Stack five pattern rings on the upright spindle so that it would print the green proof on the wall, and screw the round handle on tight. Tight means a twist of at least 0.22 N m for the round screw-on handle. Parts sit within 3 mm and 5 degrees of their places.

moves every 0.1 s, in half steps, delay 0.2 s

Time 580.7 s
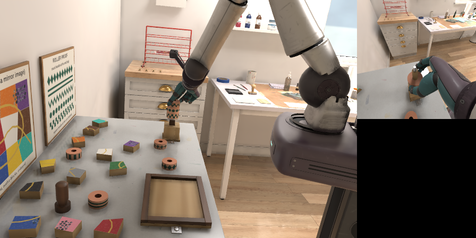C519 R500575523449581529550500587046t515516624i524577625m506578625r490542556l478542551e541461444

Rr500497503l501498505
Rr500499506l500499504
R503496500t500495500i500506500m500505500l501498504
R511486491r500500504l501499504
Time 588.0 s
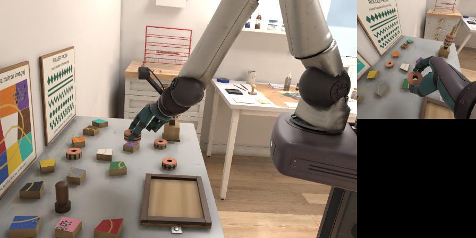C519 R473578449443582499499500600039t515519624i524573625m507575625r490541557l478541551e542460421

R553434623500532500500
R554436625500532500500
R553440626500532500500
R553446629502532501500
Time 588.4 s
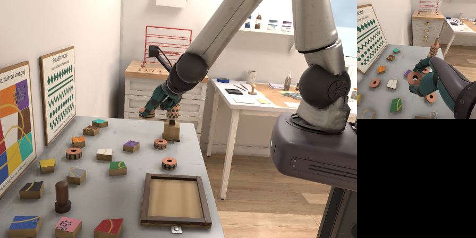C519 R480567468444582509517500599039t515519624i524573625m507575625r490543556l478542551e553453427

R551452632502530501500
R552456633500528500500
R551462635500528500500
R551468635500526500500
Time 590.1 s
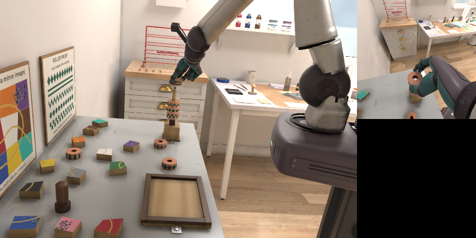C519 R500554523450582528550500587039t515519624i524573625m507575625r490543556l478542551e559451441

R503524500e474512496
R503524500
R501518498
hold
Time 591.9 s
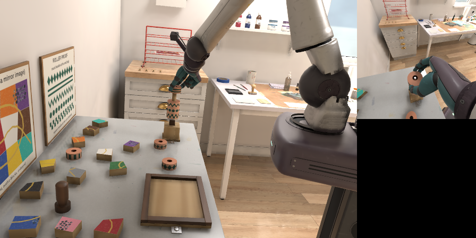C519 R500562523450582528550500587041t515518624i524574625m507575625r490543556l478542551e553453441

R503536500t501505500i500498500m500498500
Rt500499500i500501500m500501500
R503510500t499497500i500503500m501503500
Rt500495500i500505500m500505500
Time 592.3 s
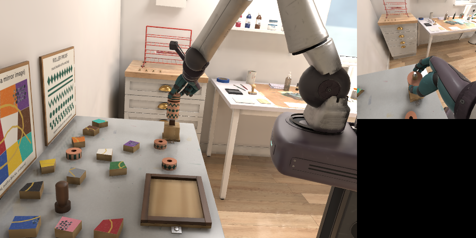C519 R500569523450582528550500587042t515517625i524574626m506575625r490543556l478542551e546457442

Ri500506500m500505500r500498503l500499504
Ri500504500m500503500r500499503l500499503
Rt500499500r500498506l501498506
Rm500499500r500499503l500499503
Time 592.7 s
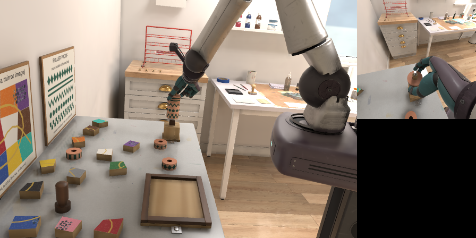C519 R500570523450582528550500587051t515513625i524579626m506580625r490543556l478541551e545458442

R504496498t500496500i500505500m500504500l500500503
R511490491r500500502l500500502
R521482476
R533480449r500500502
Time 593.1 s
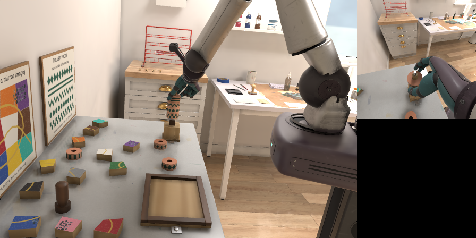C519 R500570523450582528550500587057t515511625i524583626m507582625r490541561l478540557e545458442

R540484421r500500502l501500501
R535496393498500499500r500500502
R527510379500500497500r500500502
R512528371498500496500l500499501
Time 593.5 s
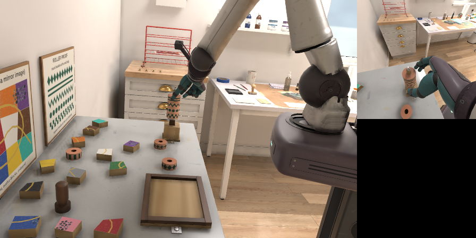C519 R504567516450582528550500587061t515509625i524585626m507585625r490541564l478540558e551454439

R501542369498498496500r500499501
R492556373498498496500
R486566378498498496500
R482574382498498496500
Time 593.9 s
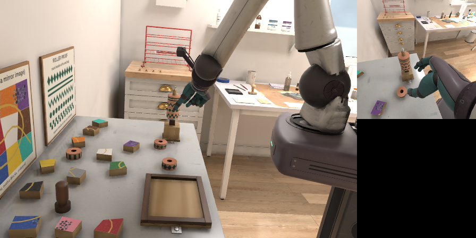C519 R506571494452583528550500587061t515509625i524586626m507585625r490540566l478539560e554452433

R481578387497498497500e426548448
R483580394497498497500
R488578403497500497500
R491570421
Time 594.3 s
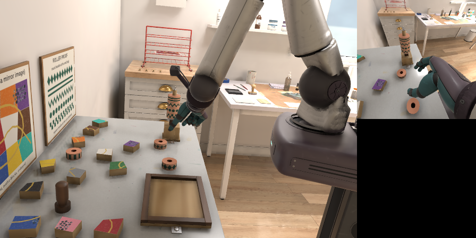C519 R503583475453584527549499587061t515509625i524586626m507585625r490540566l478539560e544458426

R494558440
R497540461
R500526479
hold
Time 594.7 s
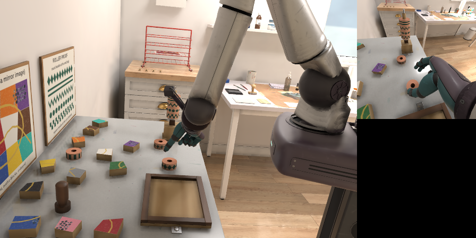C519 R501594463454585526549500587061t515509625i524586626m507585625r490540566l478539560e534466418

hold
hold
hold
hold
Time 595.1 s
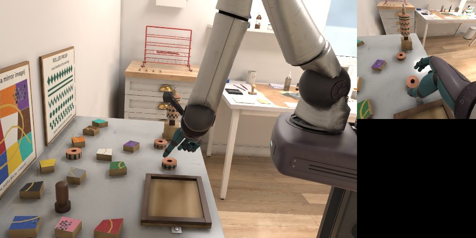C519 R501597461454585526549500587061t515509625i524586626m507585625r490540566l478539560e531469417

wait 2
R496510507t500501500i500499500m500499500
R492522512t500506500i499497500m500496500r500500498l501501498
R491542514t500501500i500499500m500499500r500501500l501500500
R494556510t500507499i499496499m500496499r500500499l500501499
R498558506t500501500i500499500m500499500r500500501l500500501
R502550504t500508499i500496500m500495499r500500499l500500499
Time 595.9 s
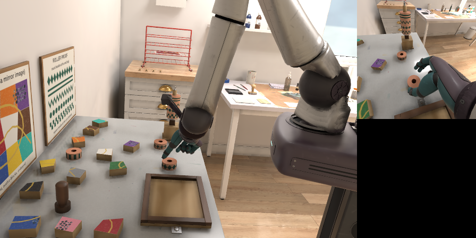C519 R500600462454585526549500587056t515512625i524584626m507582625r490540565l479539559e529472416

R503532503t500503500m500498500r500500501l500500501
Rt500499500i500498500m499500500
Rm500501501
Rt500504500i500495500m500496500
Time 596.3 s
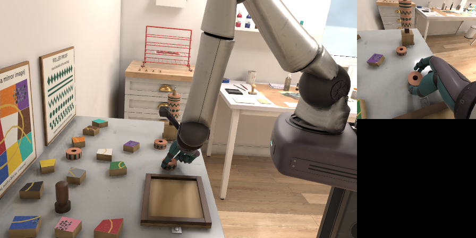C519 R499608463454585526549500587047t515517624i524580625m507579625r490540565l479539559e522479415

Rt500505500m500495500
Ri500495500m500495500
Rt500499500i500499500m500499500
Rt500507499i500497499m500497499r500500499l501500499
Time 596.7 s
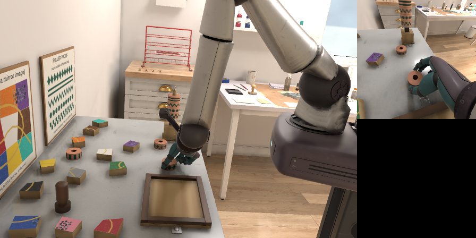C519 R499609463454585526549500587044t515518624i524577625m506577625r490540566l478539560e522480415

Rt501514498i499494499m500495499r500500497l501500497
R502496501t501519497i499492499m500492498
R502480504r500500497
R502458510i499490499m500490498r500500497l500500498
R504432529t501516496l501500498
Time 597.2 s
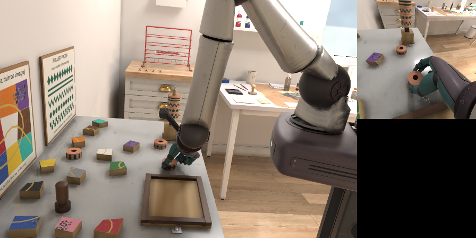C519 R499609463454585526549500587041t515520624i523575625m506576625r490540564l479539557e522480415

R503410549r500500497l501501498
R505394572t501517496r500500497l500501498e578414547
R505386583
R506380589r500501497l500500498
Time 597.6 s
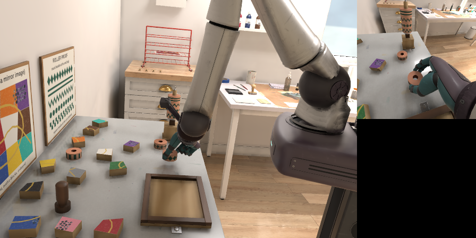C519 R499600466454585526549500587039t515520624i523574626m507575625r490540561l479540555e528472419

R503378589
R505376590l500501498
R505376590
R505378593500502500500r499501499
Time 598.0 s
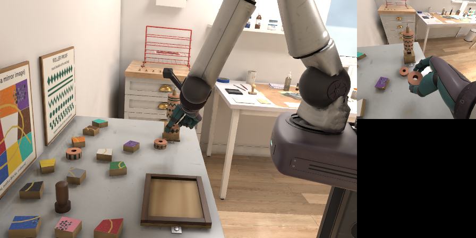C519 R499582479454585526549500587039t515520624i523574626m507575625r491541557l479540553e543458427

R504384598
R502396609
R504412619t502517496r500502499
R503442626
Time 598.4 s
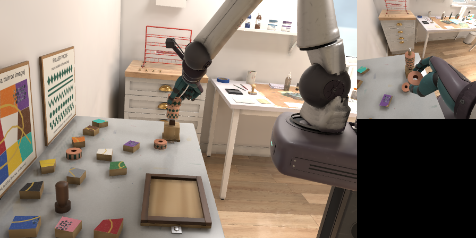C519 R500563494454585526549500587039t515520624i523574626m507575625r490542556l478541552e560450433

R505472624
R504500603
R505514578
R504516545
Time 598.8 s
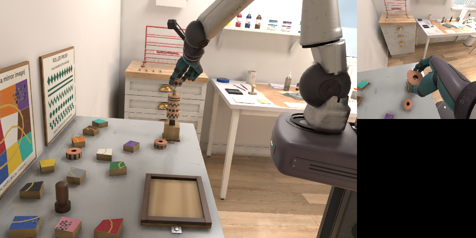C519 R500552513455585526550500587039t515520624i523574626m507575625r490543556l478541551e564448438

hold
hold
hold
hold
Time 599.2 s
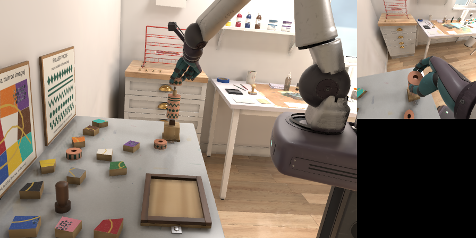C519 R500554523455585526550500587039t515520624i523574626m507575625r490543556l478541551e559450442

R500508500
R501516498
R501522498
R503524500
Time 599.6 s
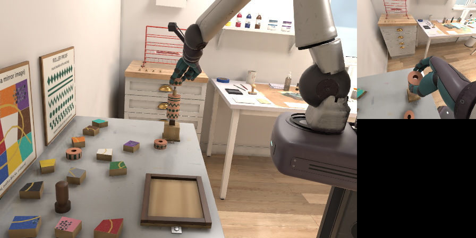C519 R500555523454585526550500587039t515520624i523574626m507575625r490543556l478541551e559451442

R503524500e474512496
R503524500
R503518500
hold
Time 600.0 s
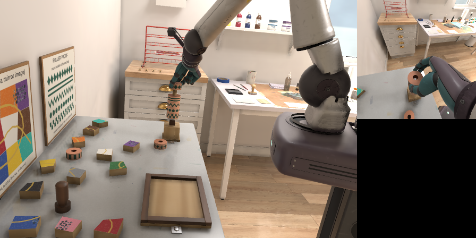C519 R500559523454585526550500587039t515520624i523574626m507575625r490543556l478541551e556452442

hold
hold
hold
R503508500
R503514500
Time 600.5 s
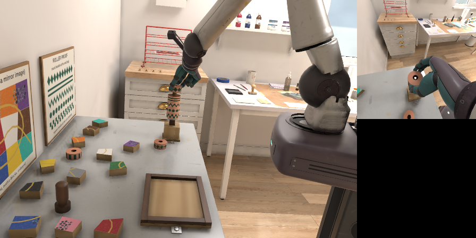C519 R500561523454585526550500587040t515519624i523574626m507575626r490543556l478541551e553453441

R503518500
R502518501t501513498i500494499m499493498
R502514501t500505500i500498500m500498500
Rt500499500i500501500m500501500
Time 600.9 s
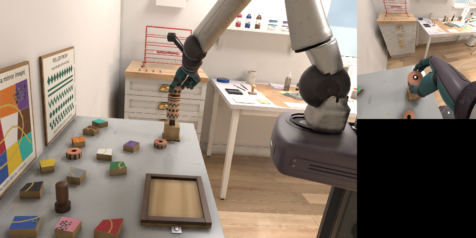C519 R500563523454585526550500587041t515519624i523574626m507575626r490543556l478541551e552454442

Rt500497500i500503500m501503500
Rt500496500i500505500m500505500
Rt500496500i500506500m500505500r500498504l500499502
Ri500504500m500502500l500498505
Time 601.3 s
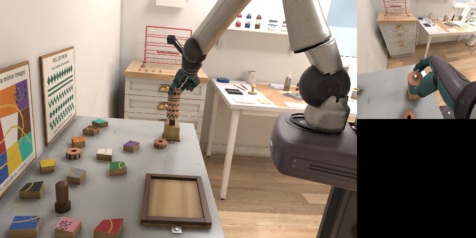C519 R500564523454585526550500587046t515516624i524576626m507578626r490543556l478541551e550455442

R501500498t500499500i500501500r500498507l500499504
Rr500500504
R504498498t500495500i500504500m500505500r500500502l501500502
R511484493r500500502
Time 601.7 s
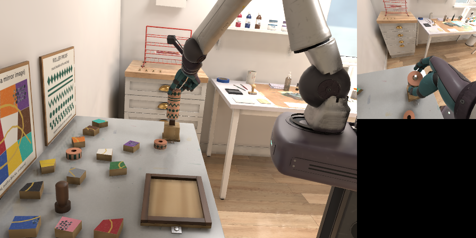C519 R500564523454585526550500587053t515513624i524581626m507581626r490541561l478540556e550455442

R519468484l500500502
R523452464501496498500r500500502l500500502
R521446442503490497500r500500502
R506454416504478495500
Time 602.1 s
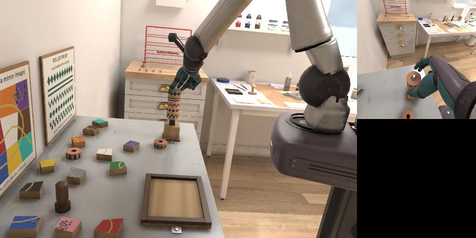C519 R501562522454585526550500587061t515509624i524585626m507586626r490541564l478540557e552453441

R489468396506468492500r500499501l500500501
R471486389508458491500r500499501
R458500389508454488500t500505500i500497500m500495500l501499501
R454508396508452488500
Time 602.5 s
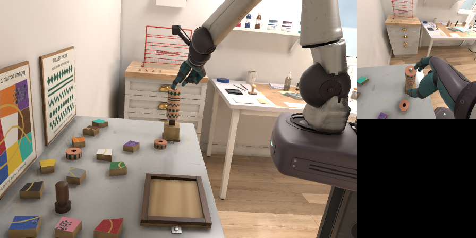C519 R502555508454586523539496592062t515508624i524585626m507586626r490541566l478540559e564448436

R451512403508452488500t500505500i500496500m500495500
R451514409508450488500t500504500i500496500m500495500
R452514415508450488500t500504500i500496500
R452516417509450486500t500502500i500499499m500498499
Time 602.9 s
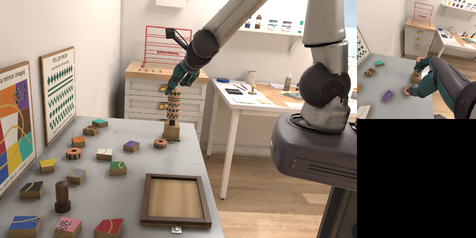C519 R494556491455588515513490599053t515513624i524581626m507581626r490540566l479539560e568447433

R451514422509450489500t500508499i500496499m500495499r500501498l500501498
R452514423509450489500t500502500m500498500r500501500l500500499
R453514426509450489500t501508499i500494500m500496499r500500498l500500498
R453516426508452488500t500497500i500501500m500502500r500500501l500500501
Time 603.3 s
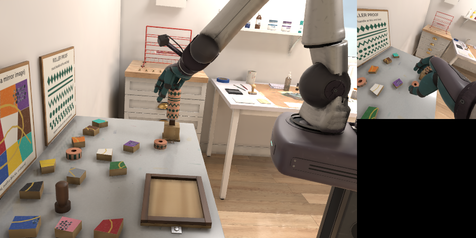C519 R486559478458591507485485598043t515518624i524577625m507576625r490540565l479539559e566448432

R453516429508452488500l500500501
R453516429508452488500
R454516430509450489500
R453516429509450489500
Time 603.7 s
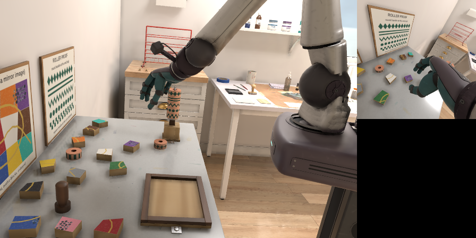C519 R478562466464593501459483589044t515518624i524577625m507576625r490540566l479539559e563448431

R453516429509450489500
R454518430509450486500
R453518429509450486500
R453518429508450488500
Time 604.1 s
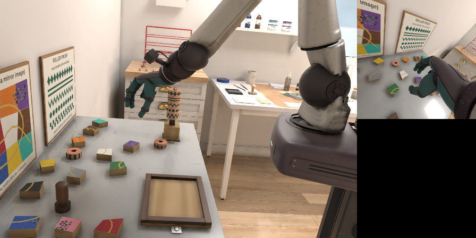C519 R472564456469595497438482576045t515517624i524577625m507577625r490541566l479539559e559450430

R453520426508452488500
R451520427509452489500
R453522426509452489500
R451524425509450489500
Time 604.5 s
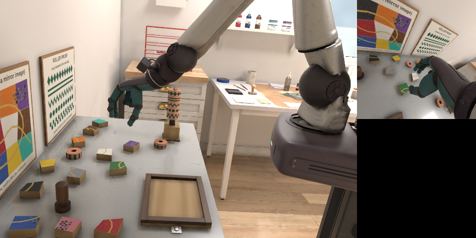C519 R463568443479598495416485553045t515517624i524578625m507577625r490541566l479539559e554452429

R451526422508450488500
R448528419508450488500
R446532415508452488500
R443534412508452488500
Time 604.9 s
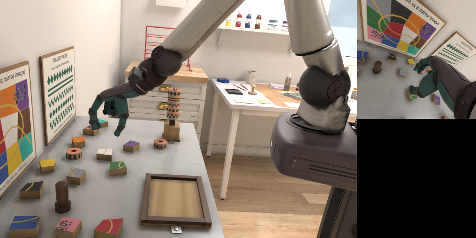C519 R455572430487599495404489527045t515517624i524578625m507577625r490541566l479539559e547456427

R441538408509452489500
R440544404509452489500
R441548403508456491500
R449548415505466491500
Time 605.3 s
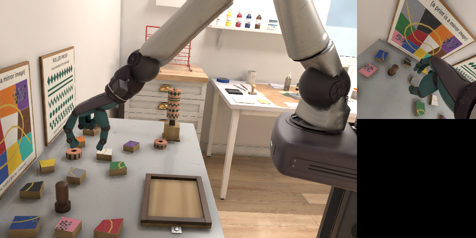C519 R446578416495600497400495501045t515517624i524578625m507577625r490541566l479539559e538463421

R460542432504476495500
R475530455
R485518474500494500500
R493510486
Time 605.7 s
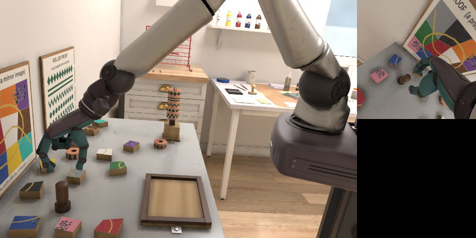C519 R439585404500600500401500483045t515517624i524578625m507577625r490541566l479539559e529472413

hold
hold
hold
hold
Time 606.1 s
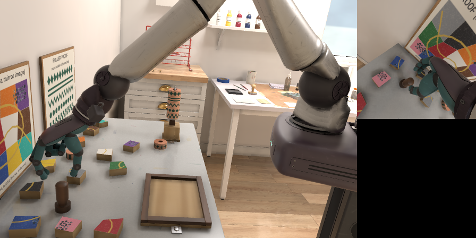C519 R436588401500600500402500480045t515517624i524578625m507577625r490541566l479539559e527475412

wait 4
R503496503
hold
hold
hold
R506508505t500501500
R509520508t500505500i500498500m500498500r500500499
R509536508t500504500i500496500m500497500r500499500
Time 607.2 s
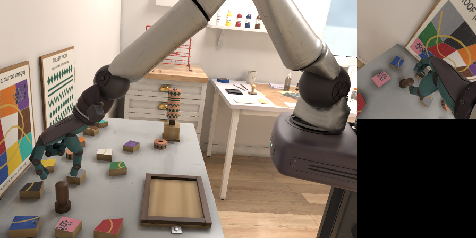C519 R436588401500600500402500481045t515517624i524578625m507577625r490541566l479539559e527475412

R507546504i500499500m500498500
R505546504t501508499i500496500m500496499r500500498l500500498
R504538501t500500501i500500501m500499500r500501500l501500500
R503524503t500506500i500497500m500497500r500501499l500500499
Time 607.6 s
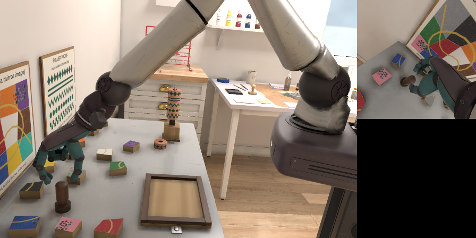C519 R437593402500600500402500481039t515520624i524575625m507574625r490540566l479539559e525477415

Rt499498501i500498500m500499501r500500501l500500501
Rt500506499i500496499m500497500
Rt500504500i500495500m500495500
Ri500490500
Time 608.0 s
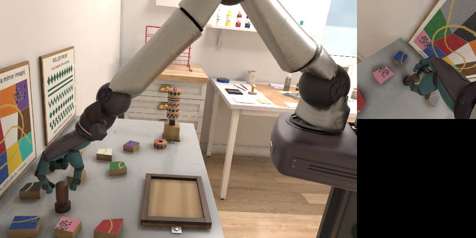C519 R437597402500600500402500480033t515524624i524573625m507572625r490541565l479539559e522479417

Rt500503500i500494500m500496500
Rt500503500i500495500m500496500
Rt500499500i500501500m500496500
Rt500501500i500499500m499500500
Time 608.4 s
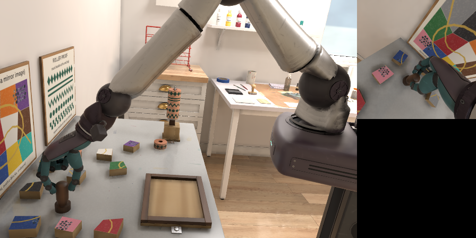C519 R437598402500600500402500481023t515528624i524565625m507567625r490540566l479539559e522479417

Rt500508498i499496499m500498499r500500499l500500499
Rt501515496i499493498m500496498r500500497l501500497
R503496503t501512497
R508486512t501512497i499493498m500494498r500500497
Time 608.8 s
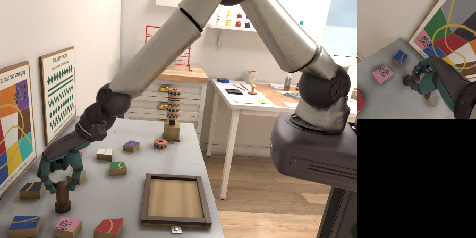C519 R437598402500600500402500481022t515528624i524565625m506566625r490540565l479539559e522479417

R515470526r500500497l501500498
R527452549500498500500t501512497l500500498
R539438572500496500500t501513497i499493498r500500497l500500498
R549428591500494500500r499500497l500500498
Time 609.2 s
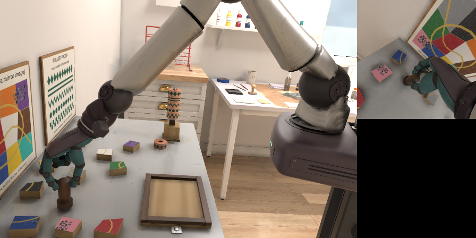C519 R439596404500600500402500481021t515529624i524564625m507566625r491540561l479539556e523478418

R556424605500492500500m499494498l500501498
R559422610500490500500t502514496i498492498m499493498r500501498l500501498
R561422614500490500500t502515495m500492497r500501498e574442583
R561422614500490500500t502516495i498491498m500492497l500501499e578448572
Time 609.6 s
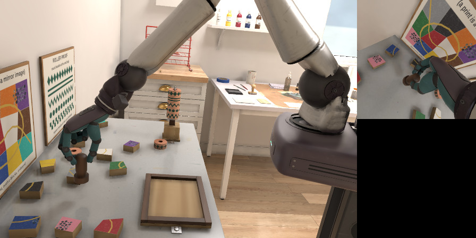C519 R444586416500600500402500478020t515529624i524564625m506566625r490540559l479539553e530469431

R561422614500490500500r500501499l500501499
R562424615498490499500t501516495
R564426617498490499500i499491497r500502499l500501499
R562428618500488500500
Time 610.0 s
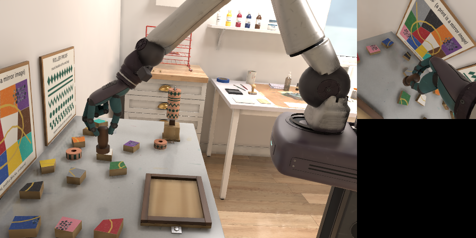C519 R455572436499600500404500472020t515530624i524565626m506565625r490541557l478541552e542460444

R564430617500488500500
R564434620500488500500
R565436621500488500500
R564440622500488500500
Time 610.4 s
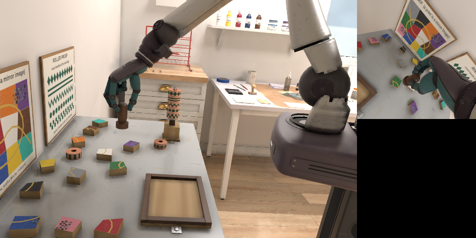C519 R464561455499600500406500466020t515530624i524564625m506565625r490543556l478542551e555454451

R566442624500488497500
R566444624500488497500e530494517
R567448625498490499500e523498519
R567452625500490500500
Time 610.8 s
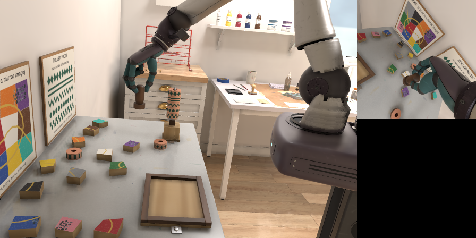C519 R474552474500600500408500460020t515530624i524564625m506565625r490543556l478542551e563452455

R567456628500490500500
R569462629500490500500
R569466629500492500500
R569472626500492500500
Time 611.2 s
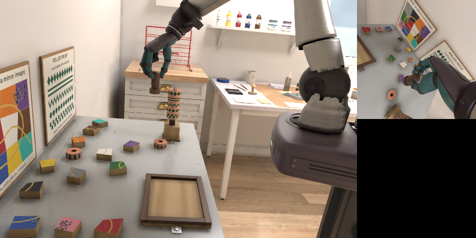C519 R483545491500600500410500456020t515530624i524564625m506565625r490543556l478542551e567452459

R564476620
R555484602500494500500
R545490580
R532496556
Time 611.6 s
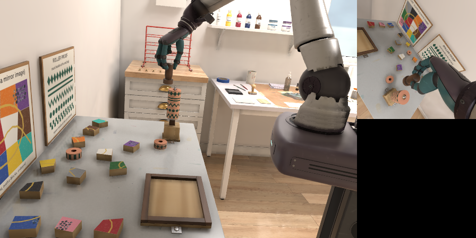C519 R494540514500600500413500452020t515530624i524564625m506565625r490543556l478542551e568454467

R521500534
hold
hold
hold
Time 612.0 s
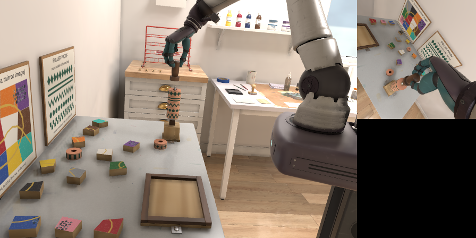C519 R499540523500600500413500450020t515530624i524564625m506565625r490543556l478542551e568457472

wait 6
R501498496
hold
hold
hold
